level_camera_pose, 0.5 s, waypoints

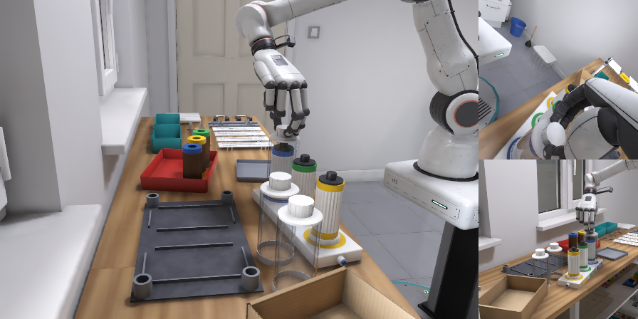R 126 255 988, 1 100 -1, 48 -1 -88, 39, tips 21 36 176, 33 96 178, 9 96 178, -14 57 94, -30 56 84. Base. Camera 484, 1 33 94, 100 -3 0
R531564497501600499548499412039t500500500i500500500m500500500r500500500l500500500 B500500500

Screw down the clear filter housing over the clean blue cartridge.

R531564497501600500516499401019t505544484i497477493m499478491r500500496l501500496
